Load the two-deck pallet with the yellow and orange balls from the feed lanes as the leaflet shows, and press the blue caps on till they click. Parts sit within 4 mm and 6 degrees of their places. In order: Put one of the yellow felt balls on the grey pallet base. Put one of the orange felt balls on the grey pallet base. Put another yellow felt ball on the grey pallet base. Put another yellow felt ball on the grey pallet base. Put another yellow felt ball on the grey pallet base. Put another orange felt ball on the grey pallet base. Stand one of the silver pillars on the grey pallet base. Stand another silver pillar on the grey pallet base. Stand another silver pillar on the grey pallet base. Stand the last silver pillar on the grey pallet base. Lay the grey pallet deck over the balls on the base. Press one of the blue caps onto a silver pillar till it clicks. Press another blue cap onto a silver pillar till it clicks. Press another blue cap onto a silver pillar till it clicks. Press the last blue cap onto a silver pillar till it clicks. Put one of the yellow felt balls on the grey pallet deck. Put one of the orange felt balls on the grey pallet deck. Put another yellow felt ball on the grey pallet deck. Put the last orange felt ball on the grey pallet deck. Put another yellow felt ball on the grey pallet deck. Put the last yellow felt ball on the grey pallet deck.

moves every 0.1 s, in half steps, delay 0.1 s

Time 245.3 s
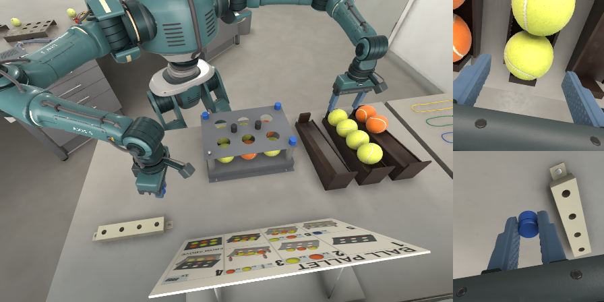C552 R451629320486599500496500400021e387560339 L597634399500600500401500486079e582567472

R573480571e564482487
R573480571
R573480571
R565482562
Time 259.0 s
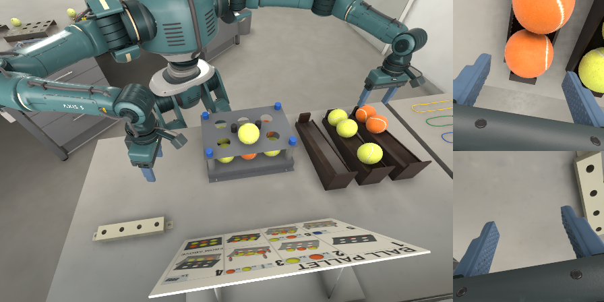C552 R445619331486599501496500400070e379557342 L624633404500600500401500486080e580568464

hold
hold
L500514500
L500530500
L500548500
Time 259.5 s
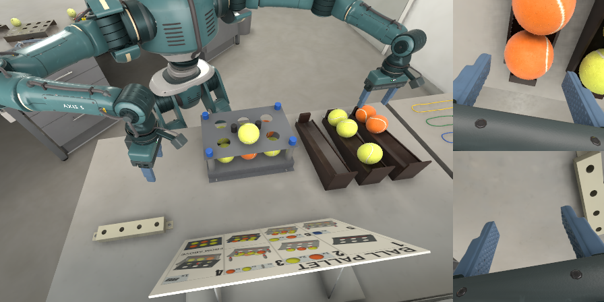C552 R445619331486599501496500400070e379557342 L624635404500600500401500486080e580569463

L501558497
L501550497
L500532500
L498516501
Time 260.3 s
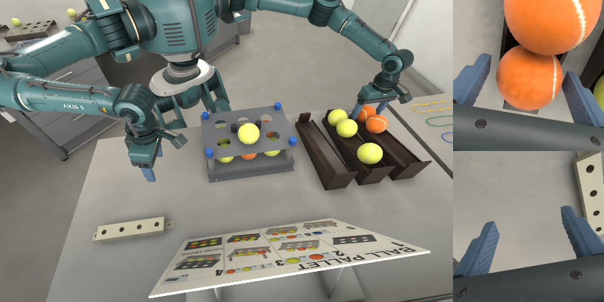C552 R445619331486599501496500400070e379557342 L624648403500600500401501486080e579575461

L500500500
hold
hold
hold
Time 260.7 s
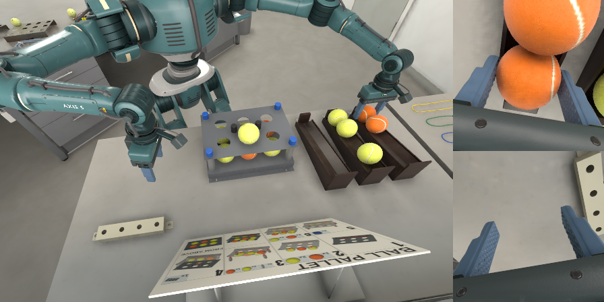C552 R445619331486599501496500400070e379557342 L624648403500600500401500486062e579575461

L500498500
L500486500
L500468500
L500440500
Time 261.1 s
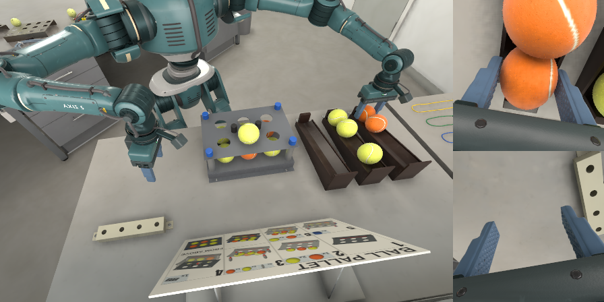C552 R445619331486599501496500400070e379557342 L624647403500600500401500486057e579575461

L500418500e507460514
L496400498500504500500e506450515
L488394496500506500500e506452513
L477396494500508500500e503456515
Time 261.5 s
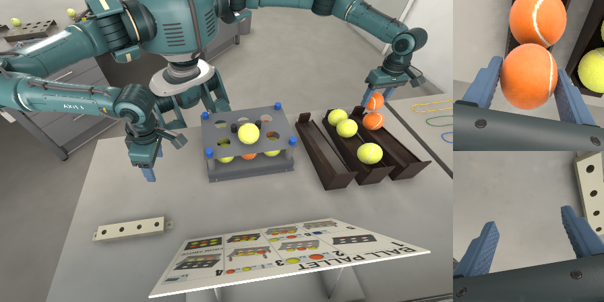C552 R445619331486599501496500400070e379557342 L624630403501600500401501487056e581567464

L463404489501512502500e499464513
L444414483501514502500e500466507
L425434476500514500500e500470507
L410458472500514500500
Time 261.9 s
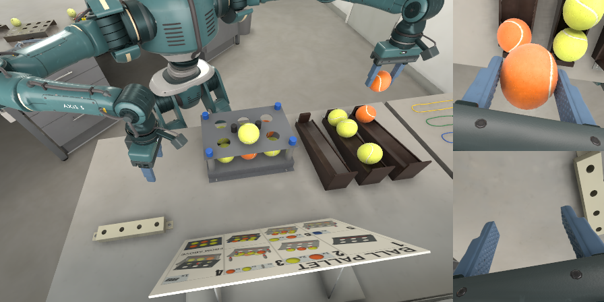C552 R445619331486599501496500400070e379557342 L616608401500600500400500495056e581558467

L402480468500514500500
L399494465501516502500
L397500467501516502500
L396502465501514502500
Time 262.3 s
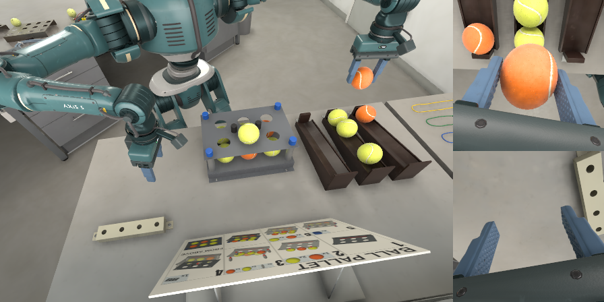C552 R445619331486599501496500400070e379557342 L595602394501600500400501507056e581555467

L396500465498514501500e493492466
L397500467498514501500e492490467
L398500468500514500500e489492459
L400500467501514502500
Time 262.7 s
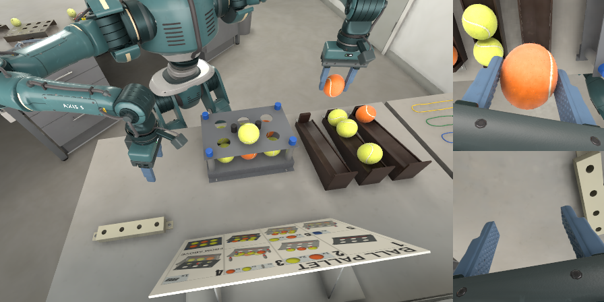C552 R445619331486599501496500400070e379557342 L572602386501600499402501518056e579554460

L399500465501514502500
L397500467500514500500
L398500468500516500500
L397500467498516501500e468490439
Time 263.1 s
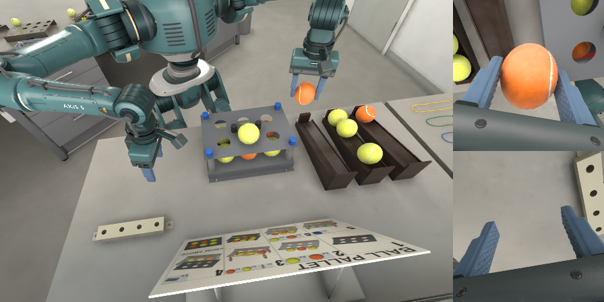C552 R445619331486599501496500400070e379557342 L549603378501600500404501528056e575554448

L397500467498514501500
L397500467501514502500
L397500467501514502500
L397502467500514500500
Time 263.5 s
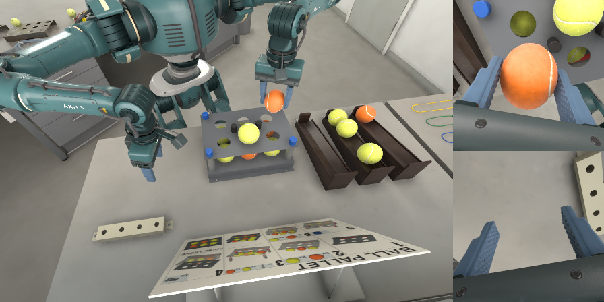C552 R445619331486599501496500400070e379557342 L527603371501600500408501539056e567552434

L400504467498514501500e440492437
L400514467498514501500
L406528470500512500500
L425552476500510500500
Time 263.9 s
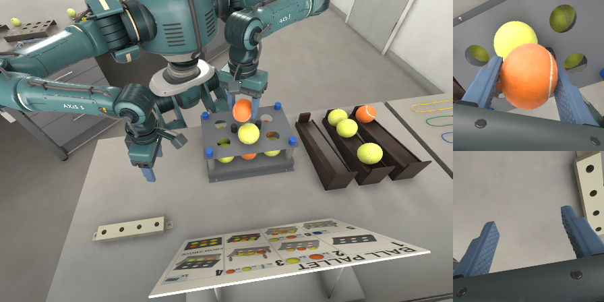C552 R445619331486599501496500400070e379557342 L504604363501600500413501549056e553552419

L449570482498506501500
L474570491
L491564497
L499546498
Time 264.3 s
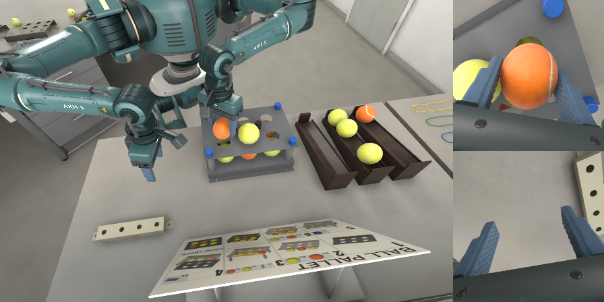C552 R445619331486599501496500400070e379557342 L492618359501600500415501553056e544559412

L500530500
L501512502
L501504502
hold
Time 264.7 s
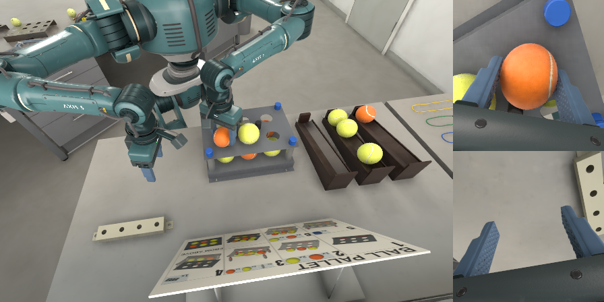C552 R445619331486599501496500400070e379557342 L491625359500600500415501553056e544563412

hold
L500500500500500500517
hold
hold
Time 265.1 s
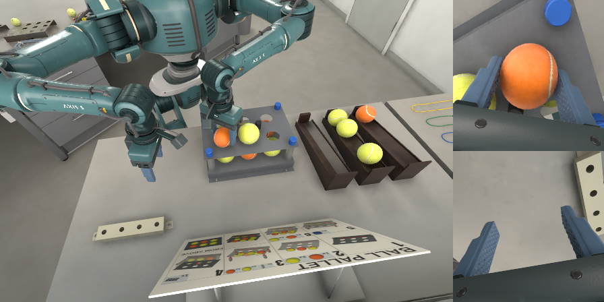C552 R445619331486599501496500400070e379557342 L492625359500600499415501553061e544564412

hold
L500498500
L500486500e500488500
L500470500e501476502
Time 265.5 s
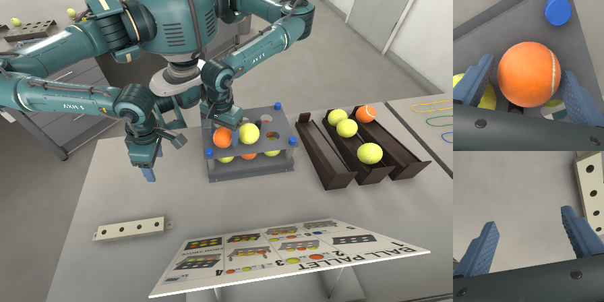C552 R445619331486599501496500400070e379557342 L492625359500600500415501553073e544563412

L506450501
L516434506500500500507
L546436517500496500500
L575454528502490499500
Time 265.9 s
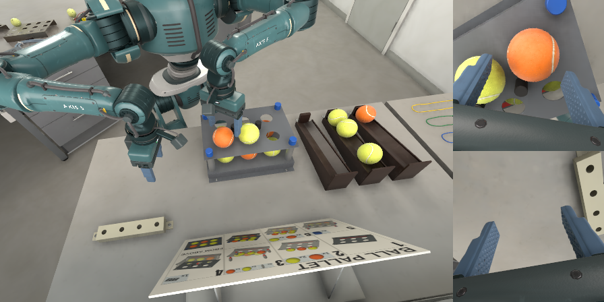C552 R445619331486599501496500400070e379557342 L494613360500600499415501553080e546557413

L592474534500484500500
L598488537500482500500e568490563
L599496538500482500500e563494566
L598500537500482500500e557498568
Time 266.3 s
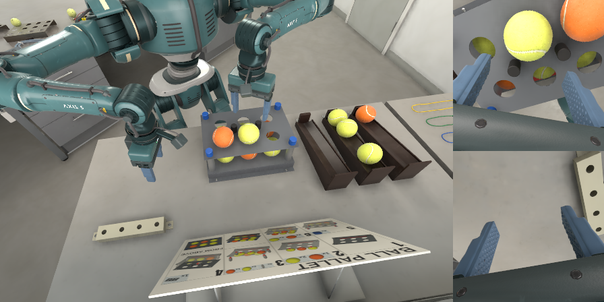C552 R445619331486599501496500400070e379557342 L515607368501600499409501542080e560554425

L601502537502482499500
L601500537502482499500
L602500539502482499500
L601500537500482500500
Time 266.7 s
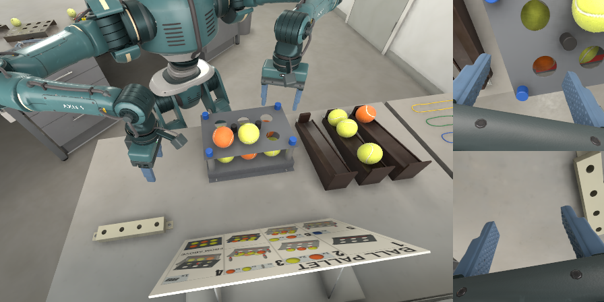C552 R445619331486599501496500400070e379557342 L537608376501600499404501529080e572554440

L600500536500482500500
L601500537500482500500e524502566
L601500537502482499500e519498562
L598500537502482499500e514502556
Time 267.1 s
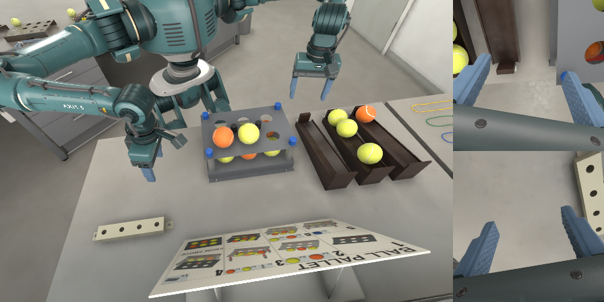C552 R445619331486599501496500400070e379557342 L559608385500600499401500515080e578556456

L598500537500482500500e511502551
L598504537500482500500
L597520535500482500500
L592540534500482500500
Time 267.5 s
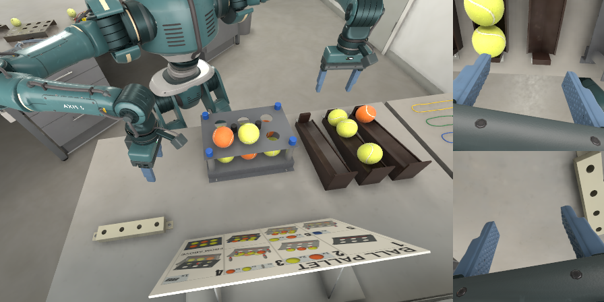C552 R445619331486599501496500400070e379557342 L581608393500600499400500502080e581557467

L574564527502482499500
L552582520502482499500
L532584512499488498500e502524506
L516574506499494498500
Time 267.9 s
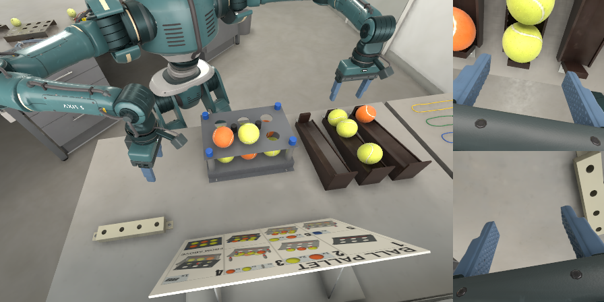C552 R445619331486599501496500400070e379557342 L596624399500600500401500488080e582563472

L507554503499496498500
L502532499
L499514498500500500500
hold
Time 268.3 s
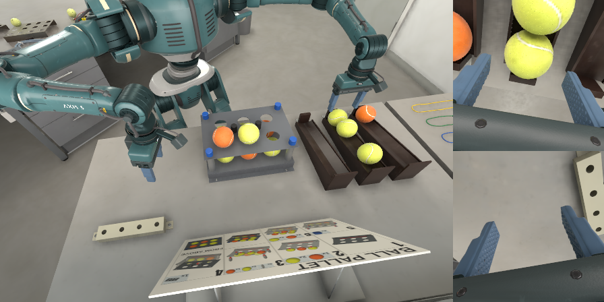C552 R445619331486599501496500400070e379557342 L597634399501600500401501486080e582566472

hold
hold
L501512502
L501528502
L500548500
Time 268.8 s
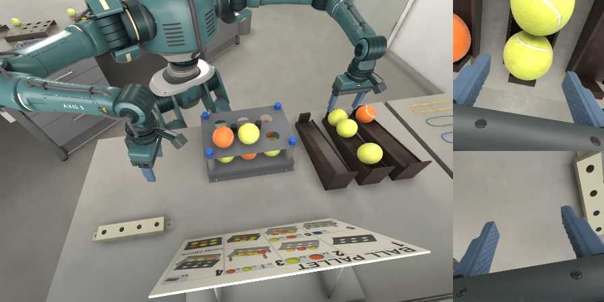C552 R445619331486599501496500400070e379557342 L597635399501600500401501486080e582567472

L502558499
L500550500
L500530500
L500514500
